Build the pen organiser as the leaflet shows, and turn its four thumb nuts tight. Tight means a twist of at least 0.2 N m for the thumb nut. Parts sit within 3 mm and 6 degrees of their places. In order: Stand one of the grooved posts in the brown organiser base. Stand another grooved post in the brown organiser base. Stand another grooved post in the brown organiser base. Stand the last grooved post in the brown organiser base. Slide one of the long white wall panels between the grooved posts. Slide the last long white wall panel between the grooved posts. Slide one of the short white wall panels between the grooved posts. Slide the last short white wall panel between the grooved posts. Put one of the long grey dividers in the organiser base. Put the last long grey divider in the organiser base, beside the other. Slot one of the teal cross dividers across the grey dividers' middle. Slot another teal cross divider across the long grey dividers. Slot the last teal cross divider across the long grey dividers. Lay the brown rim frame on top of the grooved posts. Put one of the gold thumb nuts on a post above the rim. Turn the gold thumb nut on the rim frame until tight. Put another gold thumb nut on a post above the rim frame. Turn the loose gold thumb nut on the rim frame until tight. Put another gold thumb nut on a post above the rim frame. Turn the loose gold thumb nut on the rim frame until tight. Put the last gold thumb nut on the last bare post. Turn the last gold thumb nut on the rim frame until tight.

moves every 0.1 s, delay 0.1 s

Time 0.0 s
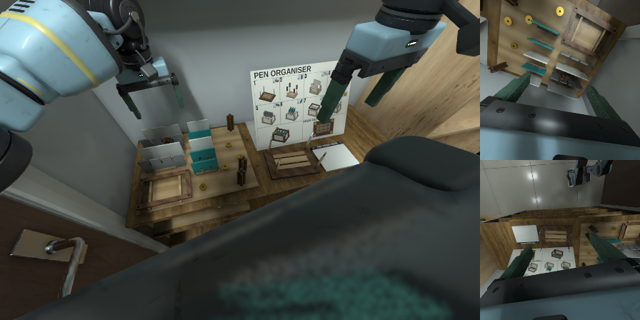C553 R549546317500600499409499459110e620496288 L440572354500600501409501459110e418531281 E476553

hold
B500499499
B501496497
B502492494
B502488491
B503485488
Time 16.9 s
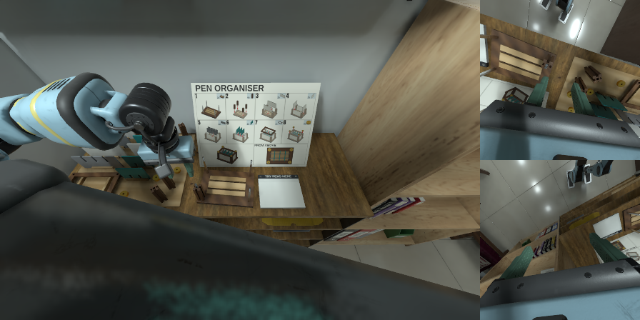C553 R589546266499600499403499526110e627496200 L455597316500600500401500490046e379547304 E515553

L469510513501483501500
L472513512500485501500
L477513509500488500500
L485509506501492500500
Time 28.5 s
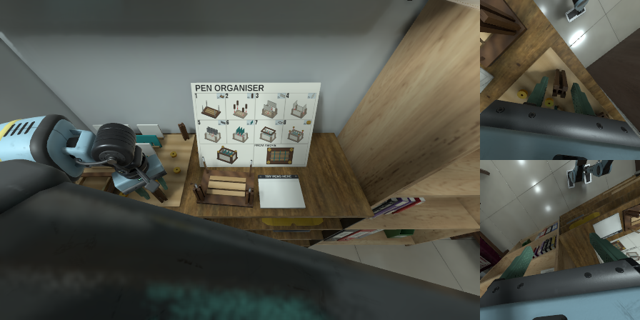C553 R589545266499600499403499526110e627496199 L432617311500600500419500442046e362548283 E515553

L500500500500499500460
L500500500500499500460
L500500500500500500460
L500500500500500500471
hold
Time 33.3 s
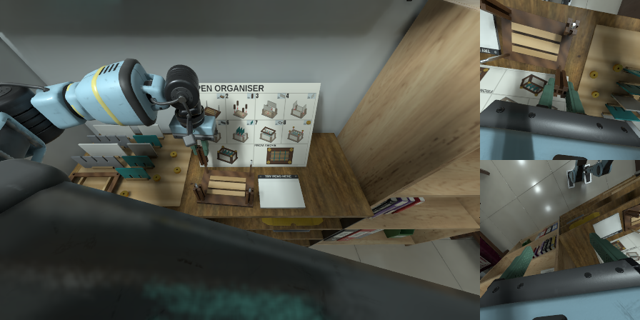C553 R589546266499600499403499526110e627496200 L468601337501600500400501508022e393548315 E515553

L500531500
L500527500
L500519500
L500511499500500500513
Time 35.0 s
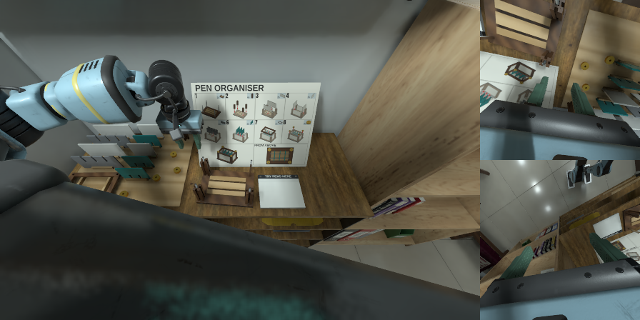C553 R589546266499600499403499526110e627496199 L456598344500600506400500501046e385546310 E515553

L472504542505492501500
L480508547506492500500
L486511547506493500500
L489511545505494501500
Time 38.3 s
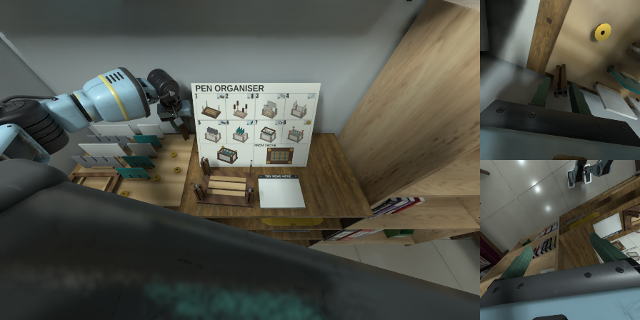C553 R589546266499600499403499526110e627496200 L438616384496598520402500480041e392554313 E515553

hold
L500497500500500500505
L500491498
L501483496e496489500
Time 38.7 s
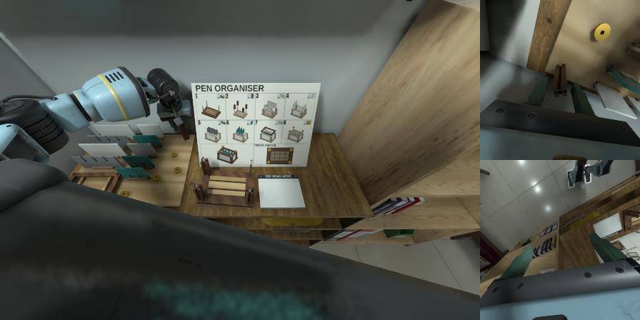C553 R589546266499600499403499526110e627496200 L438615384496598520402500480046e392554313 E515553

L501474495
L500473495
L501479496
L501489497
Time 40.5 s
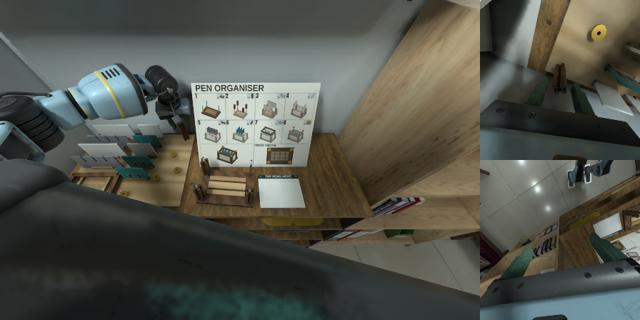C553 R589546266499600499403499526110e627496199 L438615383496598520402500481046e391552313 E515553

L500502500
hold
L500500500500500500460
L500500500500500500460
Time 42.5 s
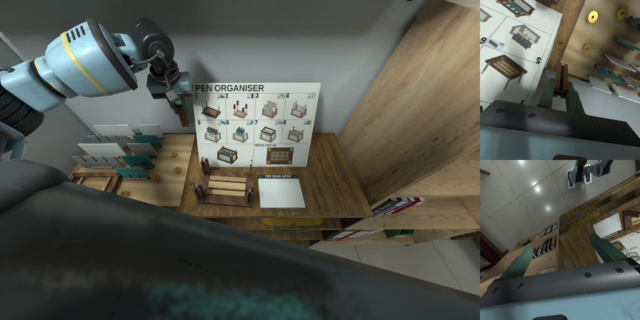C553 R589546266499600499403499526110e627496200 L451584368498598521401500487022e389542313 E515553

L539498469500505500500
L542500471499505500500
L544502474499505500500
L545504476500505500500
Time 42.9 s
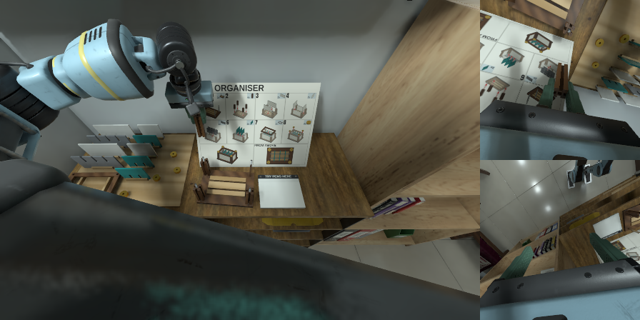C553 R589546266499600499403499526110e627496199 L468583355499598521400500494022e396541317 E515553

L545505476500504499500
L544505477500504499500
L544504477500505500500
L544504477500505500500
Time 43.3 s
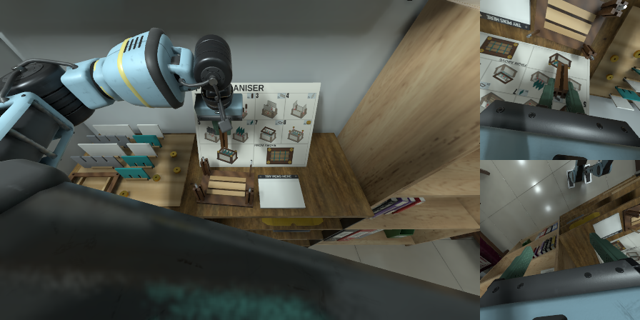C553 R589546266499600499403499526110e627496199 L488585344500598521400500501022e410542323 E515553

L541504479500504499500
L536503481500504499500
L525503487
L514504492500501500500
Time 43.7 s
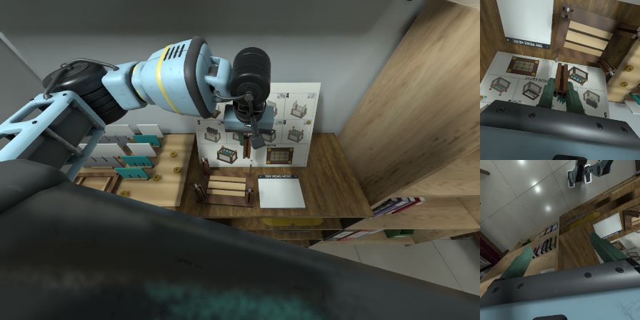C553 R589546266499600499403499526110e627496199 L505587335502598521400501507022e426543326 E515553

L506504497500501500500
hold
hold
hold
hold
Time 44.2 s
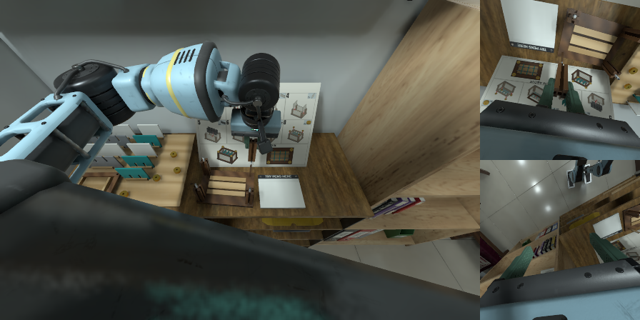C553 R589546266499600499403499526110e627496199 L508588334502598521400500508022e430544326 E515553

L500502500501500500500
L500504500502500499500
L499505500503500499500
L499505500
L500504501501500500500
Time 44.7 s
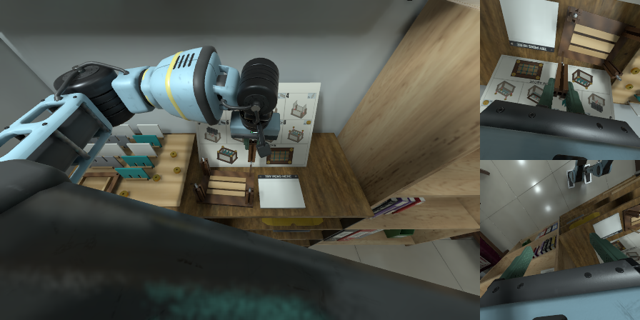C553 R589546266499600499403499526110e627496199 L507589334503597524400501508022e429544326 E515553

L501504501
hold
hold
hold
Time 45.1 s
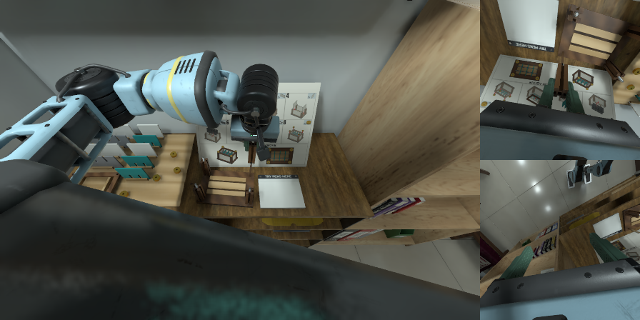C553 R589546266499600499403499526110e627496199 L508591334503597525400501508022e429545326 E515553

L499505500e499499500
L499511500
L500518500
L500524500
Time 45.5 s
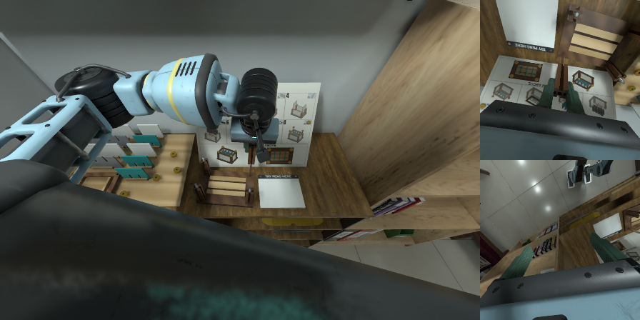C553 R589546266499600499403499526110e627496199 L508593334503597525400501508022e429545326 E515553

L500530500
L500533500
L499532499
L499527499
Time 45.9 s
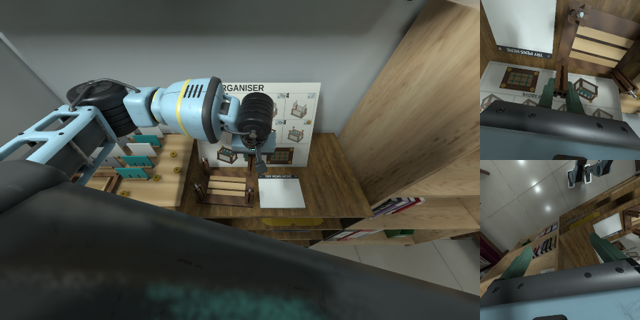C553 R589546266499600499403499526110e627496199 L508606334503597525400501508022e429552326 E515553

L500519499
L500512499500500500513
hold
hold
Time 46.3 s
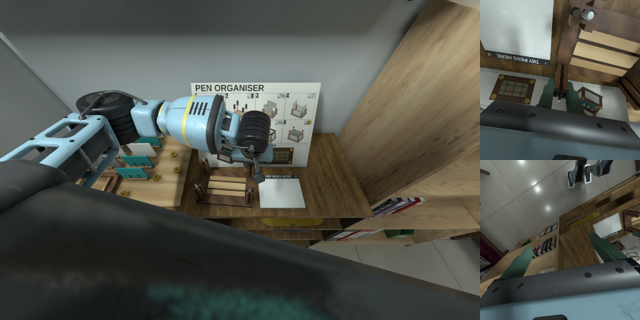C553 R589546266499600499403499526110e627496199 L508615334503597525400501508022e429556325 E515553

hold
hold
L500500500
L500499500
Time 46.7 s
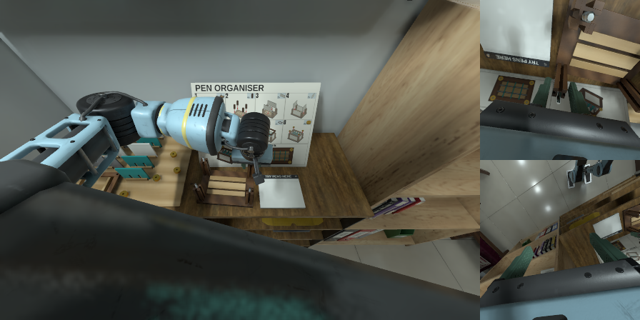C553 R589546266499600499403499526110e627496199 L508615334503597525400501508035e429557325 E515553

L500493500
L500485500
L499472500
L495463498500499500493
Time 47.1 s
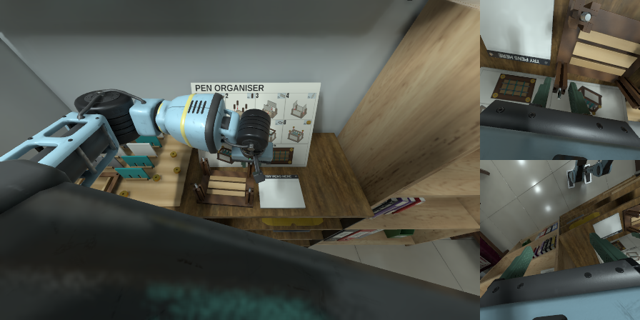C553 R589545266499600499403499526110e627496199 L508612334504597525400501508035e429555325 E515553

L483466489499494500500
L470475479498488499500
L462484473498485498500
L457491471498484499500
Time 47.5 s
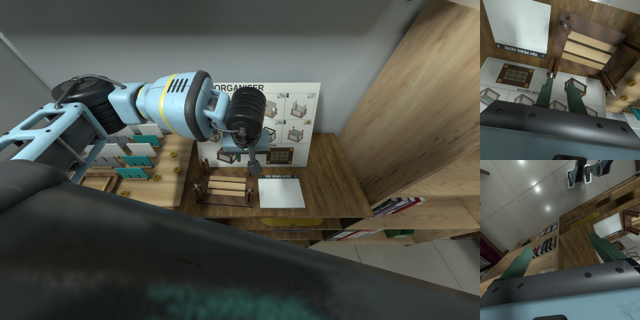C553 R589546266499600499403499526110e627496199 L500598329502597524400502499028e423549325 E515553

L455494471497483499500
L454495474497483498500
L451497481497482498500
L449498491497482499500
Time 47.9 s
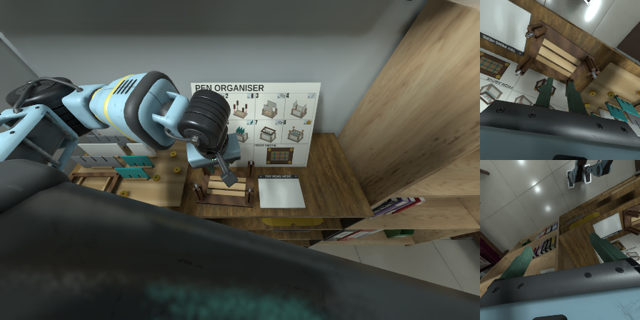C553 R589546266499600499403499526110e627496199 L481594317500598521403505475028e406548321 E515553

L449499502497482499500
L450501510497482499500e449493466
L450502517497483499500
L452502521498484498500
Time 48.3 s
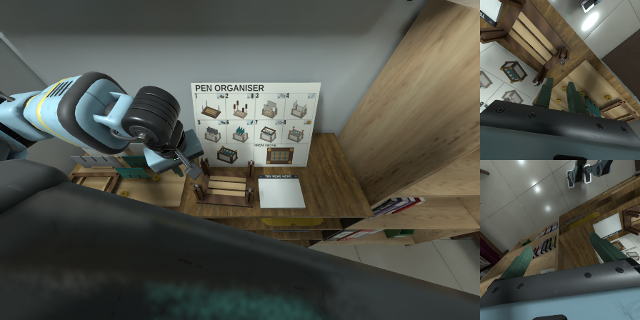C553 R589546266499600499403499526110e627496199 L459594317497598517414506449028e384547309 E515553

L452503521498484498500
L452503522498484499500
L452503522498483499500
L452502522498483499500
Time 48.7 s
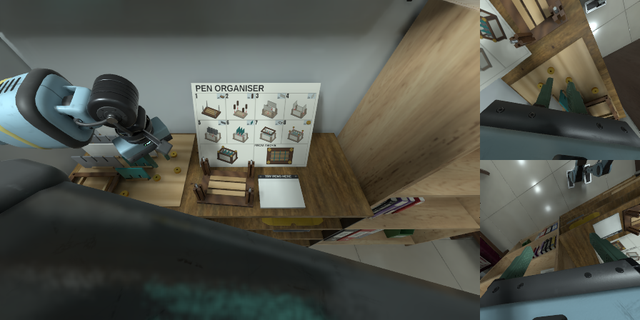C553 R589546266499600499403499526110e627496200 L437595327496599513430506429028e368545292 E515553

L452502522498484499500
L453503522498484499500
L453503522498484498500
L452502522498484498500
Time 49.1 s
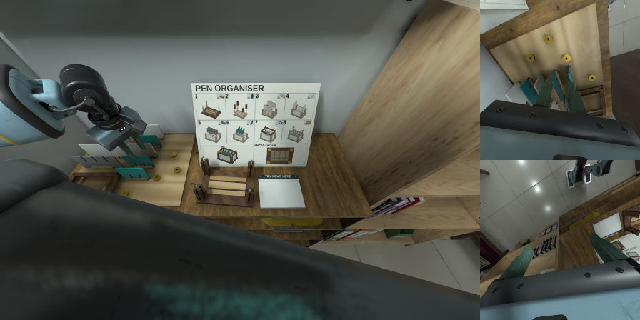C553 R589546266499600499403499526110e627496200 L416597336496600508450505414028e361543281 E515553

L452502522499484499500
L453503522499484499500
L453503522498484499500
L454502522498484499500
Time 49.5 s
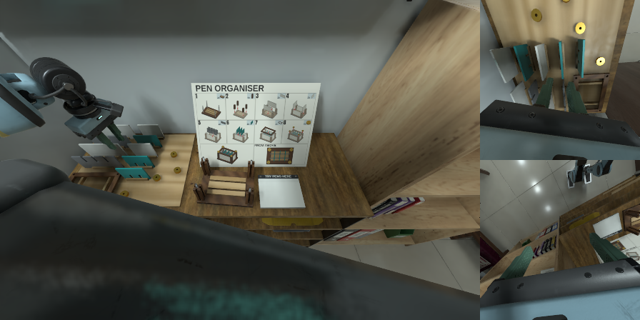C553 R589546266499600499403499526110e627496200 L395598346498600504473504404028e359542276 E515553

L457502520498485499500
L461502518499487499500
L472502514499490500500
L483501509499494500500
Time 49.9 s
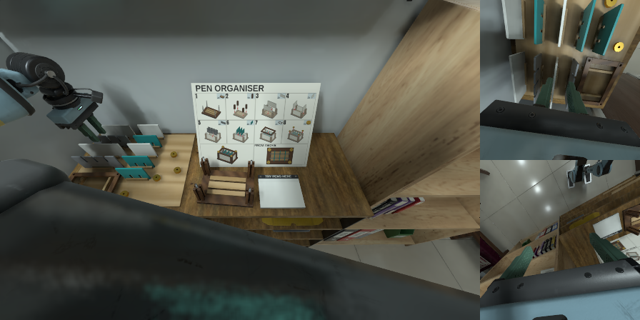C553 R589546266499600499403499526110e627496200 L376598355500600501495501400028e360543279 E515553

L493501504
hold
hold
L500500500
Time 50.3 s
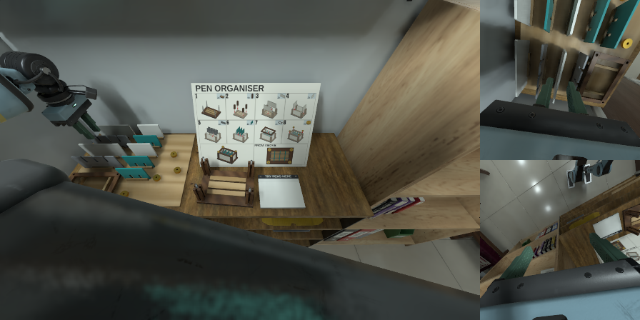C553 R589546266499600499403499526110e627496200 L371599357500600500501500400028e361543281 E515553

hold
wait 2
L500507500
L500515499
L499524499
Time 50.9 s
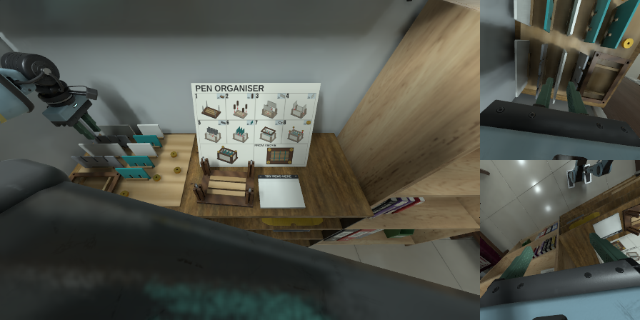C553 R589546266499600499403499526110e627496200 L371600357500600500501500400028e361544281 E515553

L499531499
L500534499e501502502
L500531500
L499521500
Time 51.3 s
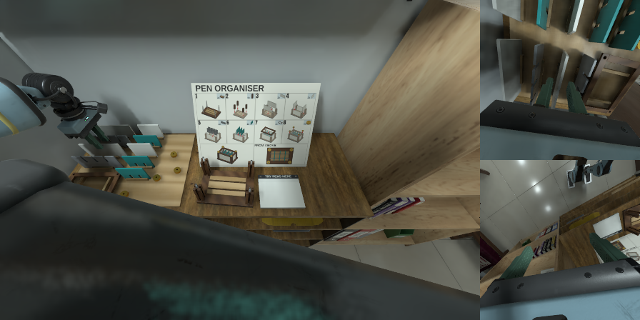C553 R589546266499600499403499526110e627496199 L371613357500600499500499400028e361545281 E515553

L499514499
L500507500
hold
L500500500
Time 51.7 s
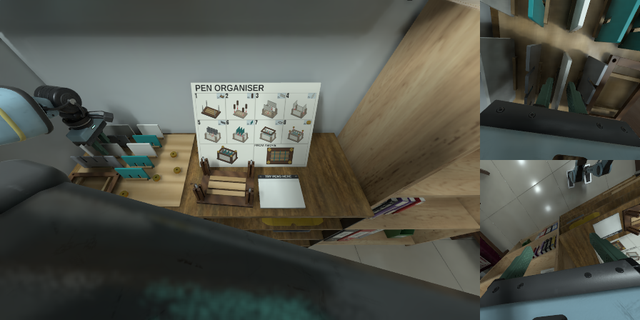C553 R589545266499600499403499526110e627496199 L370619357500600500500500400028e362546282 E515553

L500500500500500500472
hold
hold
hold
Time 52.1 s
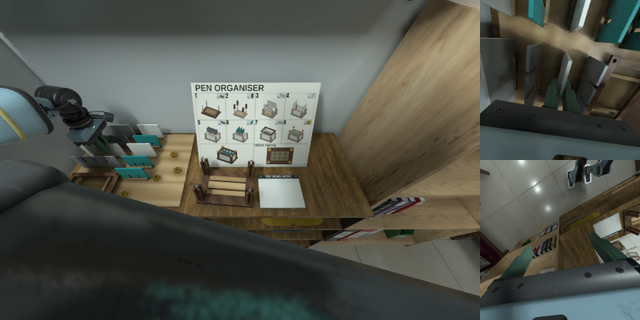C553 R589545266499600499403499526110e627496199 L370619357500600500500500400005e362546282 E515553

hold
hold
L500494500
L500486500
L500473500
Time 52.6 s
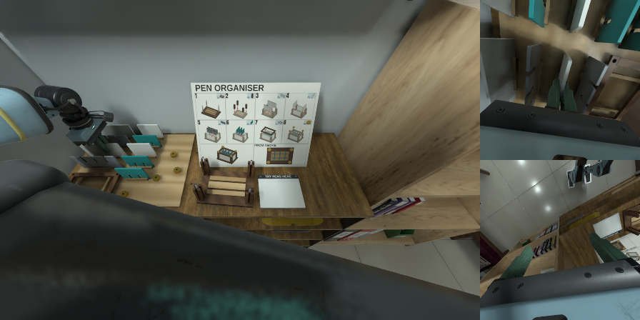C553 R589545266499600499403499526110e627496199 L370619357500600500500500400004e362546282 E515553

L500461500
L501453500
L505453500
L519462497
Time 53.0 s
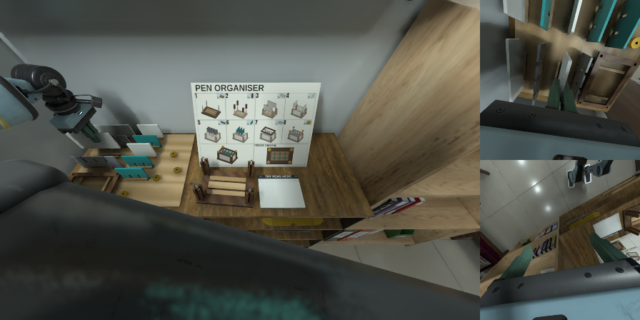C553 R589545266499600499403499526110e627496199 L371603357500600500500500400004e360543280 E515553

L534475494
L545488492500501500500
L550496491
L551499491500501500500
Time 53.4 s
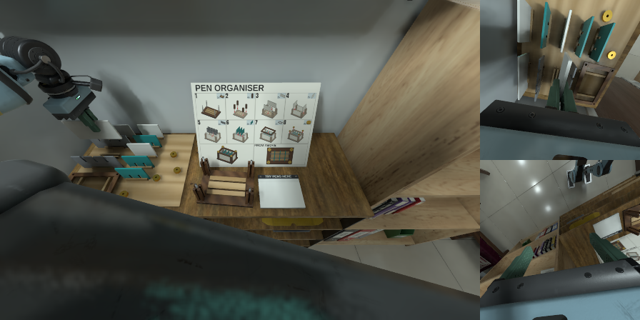C553 R589545266499600499403499526110e627496199 L384591354500600500500500400004e361542281 E515553

L551500491
L551500490500501499500
L551499490500502499500e510499516
L551499491
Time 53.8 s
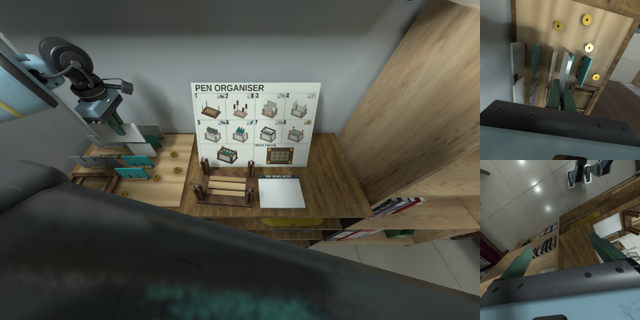C553 R589545266499600499403499526110e627496199 L406590350500600501499501400004e364543286 E515553

L551499491500501500500
L551501491499501500500
L551499491500501500500
L551499491500501499500
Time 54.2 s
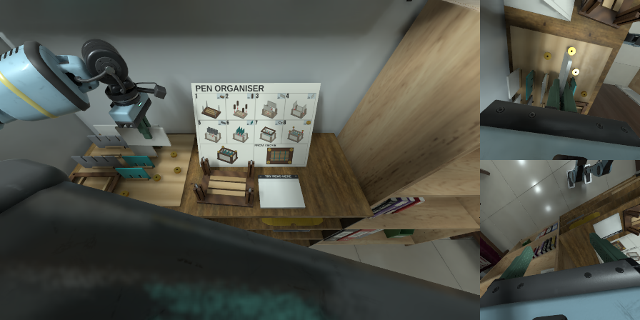C553 R589546267499600499403499526110e627496200 L429591346500600500497500400004e371544296 E515553

L551499491500502499500e527500527
L550499491
L550499491500501500500
L551498491500501500500
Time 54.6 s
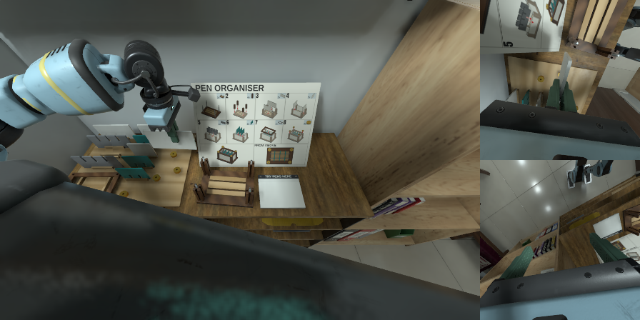C553 R589546266499600499403499526110e627496199 L452590342500600500495500400004e383544308 E515553

L551499491500501500500
L551499491
L550499491500501499500
L547500491
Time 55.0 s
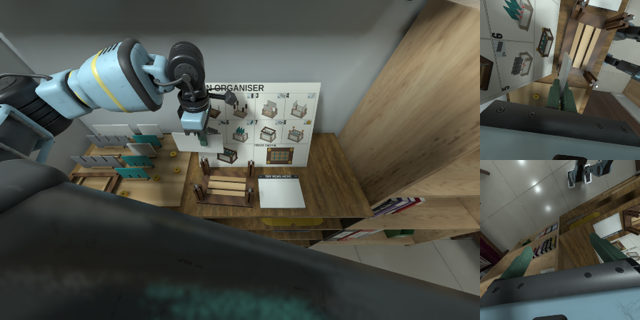C553 R589545266499600499403499526110e627496199 L474589338500600500494500400004e401546319 E515553

L541501492501501500500e536498511
L526505495501501500500e524499506
L512509498
L503508499
